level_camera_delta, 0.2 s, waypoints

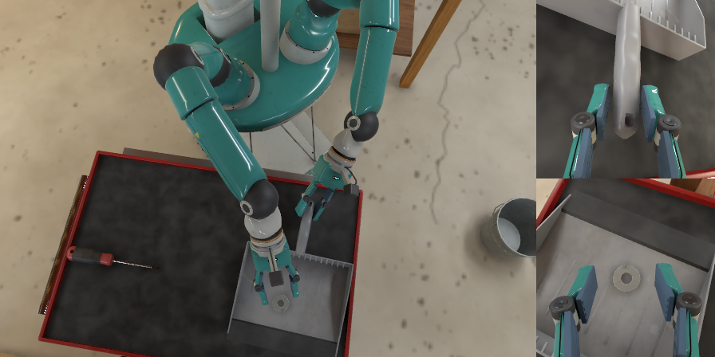R 21 909 54, 17 72 -67, -97 0 -24, 53. L 92 951 241, -44 62 -65, -87 -48 14, 29. Camera 1001, 0 95 32, 100 0 0

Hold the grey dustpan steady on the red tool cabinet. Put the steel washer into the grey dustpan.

R496456519500500500500 L500500500500500501471
